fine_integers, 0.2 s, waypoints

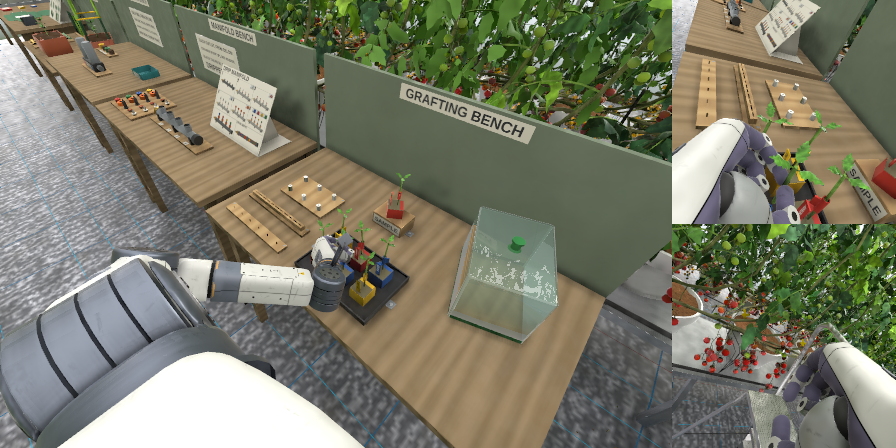R 548 -376 452, 35 -19 -92, 81 -43 40, 5, tips 17 32 106, 18 62 108, 7 43 74, -10 40 66, -21 39 60. L 513 427 143, 84 0 -54, 2 -100 2, 0, tips 18 -37 106, 20 -53 108, 7 -43 68, -10 -41 61, -21 -40 55. Base. Head 45 45. Camera 107 58 774, 50 50 -71, 71 -71 0
54814,-37567,45233,23783,14258,2961,548,1746,3220,10612,1784,6220,10760,655,4317,7375,-1008,3991,6583,-2150,3888,5963,51266,42680,14339,27484,419,15000,0,1771,-3740,10621,1975,-5281,10787,673,-4339,6836,-955,-4125,6104,-2119,-4042,5525,0,0,0,7852,7839

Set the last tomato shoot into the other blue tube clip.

54821,-37559,45249,23783,14258,2960,576,1748,3231,10609,1846,6241,10758,651,4328,7396,-1014,3984,6582,-2155,3913,5920,51263,42688,13969,27579,373,14942,0,1820,-3968,10530,1998,-5077,10679,665,-4331,6885,-967,-4120,6138,-2049,-4012,5551,0,7,-2,7847,7839
